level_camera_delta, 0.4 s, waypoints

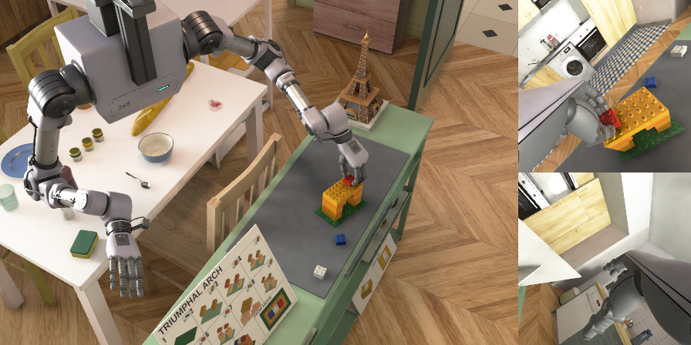R -357 1253 802, -4 71 -70, 47 -61 -64, 96, tips 15 -12 123, 26 105 124, 5 106 125, -16 106 122, -40 102 103. L 266 1430 1332, 0 100 -2, -68 1 74, 25, tips 16 -28 124, 22 -68 125, 5 -68 124, -12 -43 56, -28 -40 51. Base. Camera 2356, -2 72 69, 100 3 0

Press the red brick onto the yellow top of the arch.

R500500500 L498502501500500500485t506460481i498523492m500520492r500500500l500500500
